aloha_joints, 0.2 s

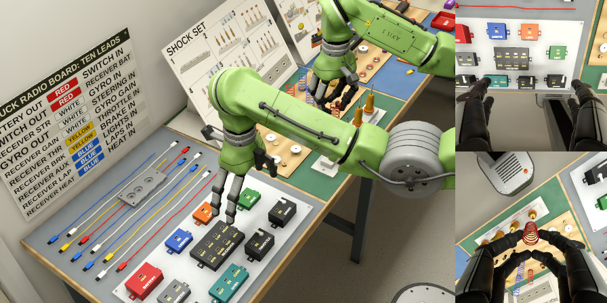R joints -25 -8 59 67 109 161 75, 462 -19 156, 1 0 -100, 52 85 0, 19, tips 19 -18 146, 18 18 146, -18 7 143, -18 -7 143. L joints 16 -19 77 53 122 145 -164, 472 311 152, 0 0 -100, 0 -100 0, 126, tips 18 74 147, 18 -74 147, -18 -74 147, -18 74 147. Torso joints 812. Base. Camera 34 832 910, 49 -54 -69, -79 -61 -8
[0.283, -0.324, 1.346, 0.923, 2.134, 2.532, -2.862, 1.00, 0.018, 0.074, 0.147, 0.018, -0.074, 0.147, -0.018, -0.074, 0.147, -0.018, 0.074, 0.147, -0.440, -0.134, 1.027, 1.162, 1.894, 2.804, 1.311, 0.15, 0.019, -0.018, 0.146, 0.018, 0.018, 0.146, -0.018, 0.007, 0.143, -0.018, -0.007, 0.143, 0.812, 0.000, 0.000, 0.000]

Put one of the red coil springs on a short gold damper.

[0.282, -0.323, 1.345, 0.924, 2.135, 2.531, -2.861, 1.00, 0.018, 0.074, 0.147, 0.018, -0.074, 0.147, -0.018, -0.074, 0.147, -0.018, 0.074, 0.147, -0.476, -0.139, 1.010, 1.176, 1.894, 2.806, 1.329, 0.04, 0.019, -0.009, 0.143, 0.018, 0.004, 0.141, -0.018, 0.005, 0.142, -0.018, -0.005, 0.142, 0.812, 0.000, 0.000, 0.000]
